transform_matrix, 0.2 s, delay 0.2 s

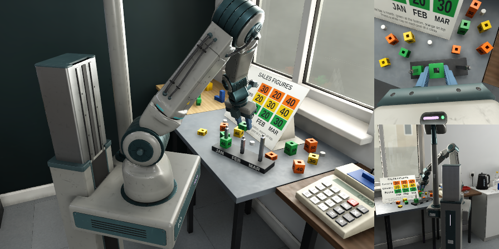R 302 419 914, 20 37 -91, 87 -49 -1, 35. Base. Camera 342 -651 1414, -22 87 -43, 97 25 0
matrix: 0.452 0.870 0.198 0.302 0.787 -0.493 0.370 0.419 0.420 -0.011 -0.908 0.914; gripper: 0.035
base: 0.000 0.000 0.000

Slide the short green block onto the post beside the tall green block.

matrix: 0.452 0.870 0.198 0.303 0.787 -0.494 0.370 0.418 0.420 -0.011 -0.907 0.871; gripper: 0.025
